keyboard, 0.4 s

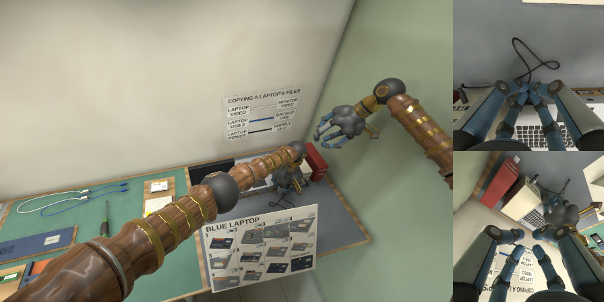R 401 613 639, -36 91 21, -91 -30 -29, 30, tips 0 -24 179, 24 0 178, 0 25 179, -25 0 178. L 272 889 566, 0 100 1, -53 1 -85, 8, tips 0 14 179, 14 0 179, 1 -14 180, -14 1 180. Base. Camera 952, 0 73 68, 100 0 0

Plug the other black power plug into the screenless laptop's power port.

R> x1 L> d2 r1 s5 x2 middle 0 0 -1 ring 1 -1 0
